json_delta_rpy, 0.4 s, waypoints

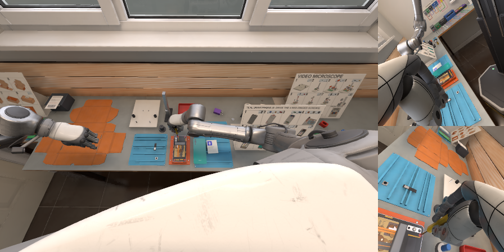R 505 -69 114, 5 -1 -100, 56 83 2, 4, tips 17 38 134, 26 58 135, 8 59 135, -11 38 70. L 451 299 273, -6 -16 -98, 31 94 -17, 0, tips 23 -48 87, 19 -52 135, 6 -47 80, -11 -44 71. Base. Head -18 60. Camera 117 -20 830, 47 -16 -87, -31 -95 0

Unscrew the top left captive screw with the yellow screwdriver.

{"right": {"position": {"x": 0.0, "y": -1.6, "z": -1.5}, "rotation": {"roll": 0.6, "pitch": 1.1, "yaw": 42.6}, "grip": 0.00, "thumb": {"thumb_x": 3.0, "thumb_y": 16.7, "thumb_z": -6.0}, "index": {"index_x": -2.3, "index_y": -8.7, "index_z": -3.4}, "middle": {"middle_x": -1.4, "middle_y": -11.2, "middle_z": -5.5}, "ring": {"ring_x": 0.0, "ring_y": 0.0, "ring_z": 0.1}}, "left": {"position": {"x": 0.4, "y": 1.0, "z": -0.4}, "thumb": {"thumb_x": 0.5, "thumb_y": 0.0, "thumb_z": 0.0}, "index": {"index_x": -0.5, "index_y": -0.2, "index_z": 0.1}, "middle": {"middle_x": 0.0, "middle_y": 0.0, "middle_z": -0.1}, "ring": {"ring_x": 0.0, "ring_y": 0.0, "ring_z": -0.1}}, "head": {"pan": 0.1, "tilt": 0.0}}
